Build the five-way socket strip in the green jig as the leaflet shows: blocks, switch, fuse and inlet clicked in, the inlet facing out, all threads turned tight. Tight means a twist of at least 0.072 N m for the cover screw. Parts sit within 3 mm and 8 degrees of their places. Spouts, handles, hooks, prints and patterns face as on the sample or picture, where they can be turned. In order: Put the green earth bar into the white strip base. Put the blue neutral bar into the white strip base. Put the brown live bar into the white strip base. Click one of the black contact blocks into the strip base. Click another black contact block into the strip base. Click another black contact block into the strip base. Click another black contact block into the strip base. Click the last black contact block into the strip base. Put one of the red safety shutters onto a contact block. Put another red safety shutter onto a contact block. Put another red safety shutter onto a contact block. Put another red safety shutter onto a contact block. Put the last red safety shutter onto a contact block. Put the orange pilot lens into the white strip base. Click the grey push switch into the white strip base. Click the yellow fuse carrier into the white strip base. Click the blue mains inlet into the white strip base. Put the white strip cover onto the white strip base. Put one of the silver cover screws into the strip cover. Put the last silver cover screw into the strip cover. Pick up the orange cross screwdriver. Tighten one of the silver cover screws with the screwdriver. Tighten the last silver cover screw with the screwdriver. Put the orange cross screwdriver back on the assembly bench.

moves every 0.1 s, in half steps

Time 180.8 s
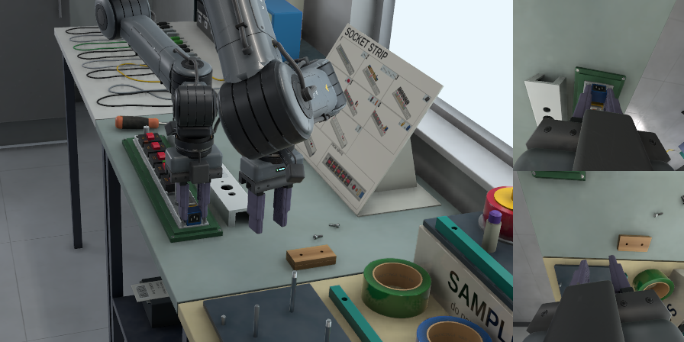C526 R513671547500600501584500554038e507588473 L480686581500600500406500466026e438613657

hold
hold
L500514500
L500504500499500499512
L500502500
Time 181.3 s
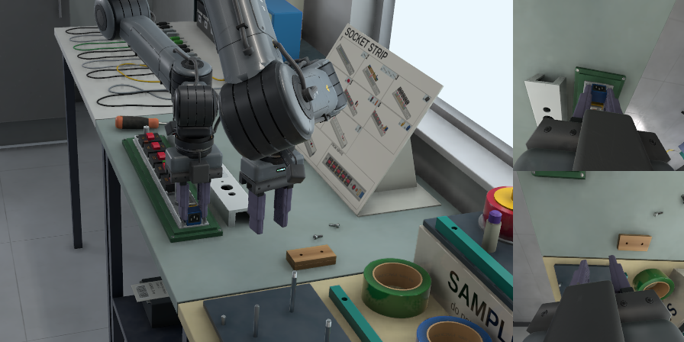C526 R514671547500600500584500554038e507588473 L480686581500600500406500466026e438613657

hold
L500500500
hold
hold
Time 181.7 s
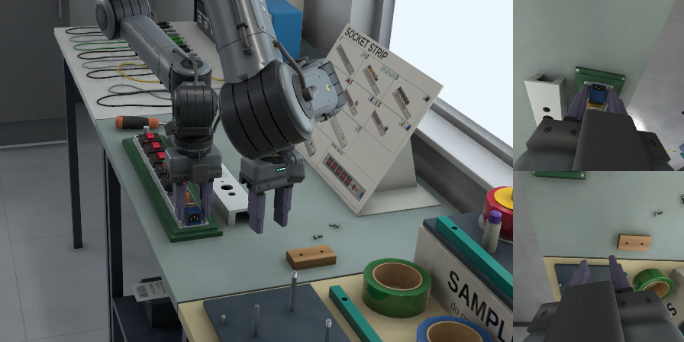C526 R514670547500600500584500554038e508588473 L480686581500600500406500466038e438613658

hold
hold
L501468501
L502438514500500500540
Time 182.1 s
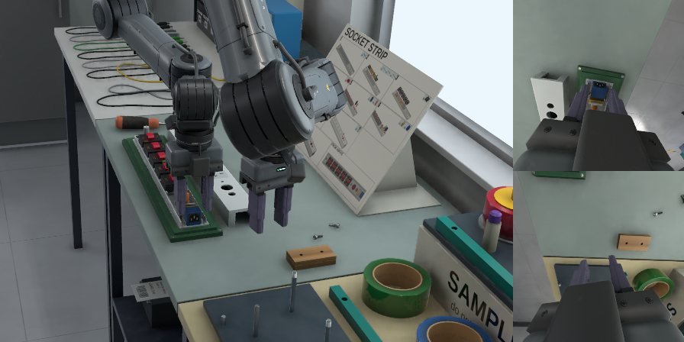C526 R514670547500600500584500554038e507588473 L480681581501600499406500466038e436613658

L503446554501498501540
L508470597501498501540
L510492620500498500540
L510504622501498499540
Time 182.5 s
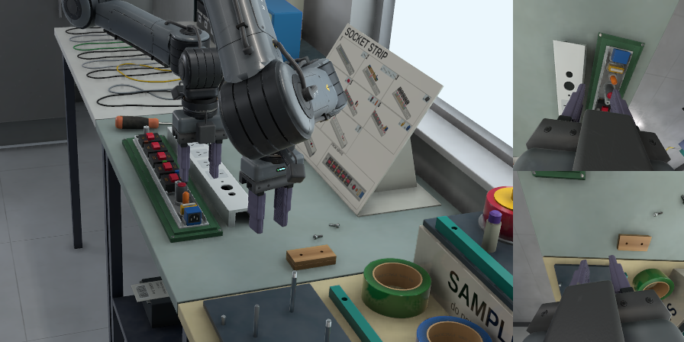C526 R514670547500600501584500554038e507588473 L482675603500600499407500464056e421610663

L511510618501498499531
L513510617
L512512613500498500500
L511516603
